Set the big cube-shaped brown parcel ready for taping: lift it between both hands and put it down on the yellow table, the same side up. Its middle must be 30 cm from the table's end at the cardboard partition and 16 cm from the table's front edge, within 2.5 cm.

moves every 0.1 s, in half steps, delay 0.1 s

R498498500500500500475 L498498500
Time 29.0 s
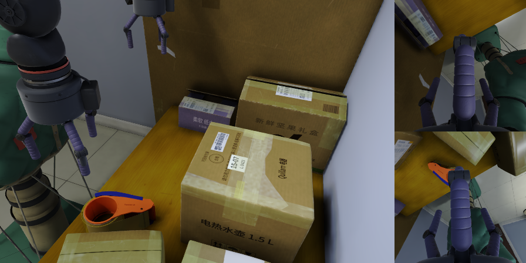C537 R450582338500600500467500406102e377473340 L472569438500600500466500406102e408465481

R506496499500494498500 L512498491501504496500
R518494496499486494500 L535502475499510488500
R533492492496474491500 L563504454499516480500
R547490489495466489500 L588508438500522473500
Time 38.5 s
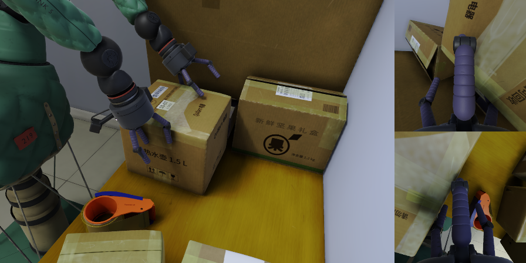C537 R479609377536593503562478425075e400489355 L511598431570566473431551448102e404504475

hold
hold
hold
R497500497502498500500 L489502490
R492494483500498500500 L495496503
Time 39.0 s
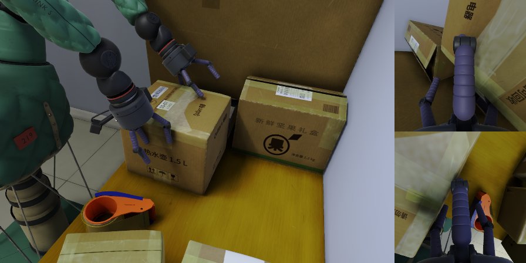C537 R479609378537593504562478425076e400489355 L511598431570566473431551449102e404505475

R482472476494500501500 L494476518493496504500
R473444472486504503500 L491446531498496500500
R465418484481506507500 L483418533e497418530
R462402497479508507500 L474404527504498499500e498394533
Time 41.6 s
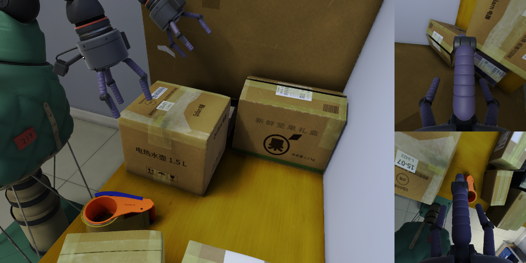C537 R467577375532594489560471425077e379471357 L503568439570567475432552449102e398473485

hold
hold
hold
hold
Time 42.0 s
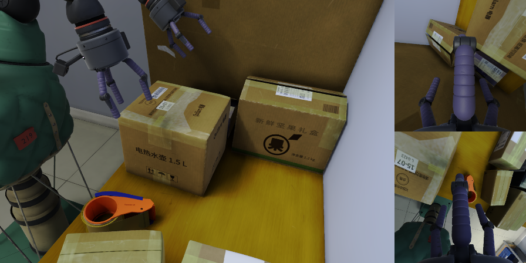C537 R467577375532594489560471425077e379471357 L503568439570567475432552449102e398473485

done
